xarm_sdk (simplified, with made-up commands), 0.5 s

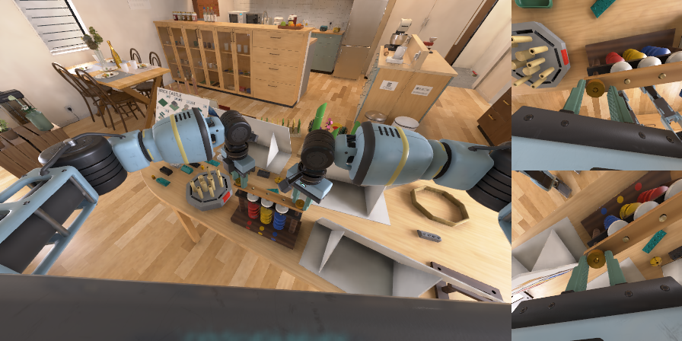R 425 -121 221, 0 0 -100, 68 74 0, 29. L 503 79 223, 0 1 -100, -71 -70 0, 38. Base. Head 3 45. Camera 114 4 670, 70 4 -71, 5 -100 0
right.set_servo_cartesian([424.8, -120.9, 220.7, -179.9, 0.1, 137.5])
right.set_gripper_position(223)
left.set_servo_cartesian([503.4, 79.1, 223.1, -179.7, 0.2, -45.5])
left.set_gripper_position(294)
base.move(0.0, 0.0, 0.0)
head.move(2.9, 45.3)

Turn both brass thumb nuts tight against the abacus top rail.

right.set_servo_cartesian([425.7, -119.8, 220.7, -179.9, 0.1, 137.0])
right.set_gripper_position(156)
left.set_servo_cartesian([505.9, 79.7, 222.6, -179.7, 0.2, -7.0])
base.move(-0.1, 0.1, 0.0)
head.move(3.0, 45.2)
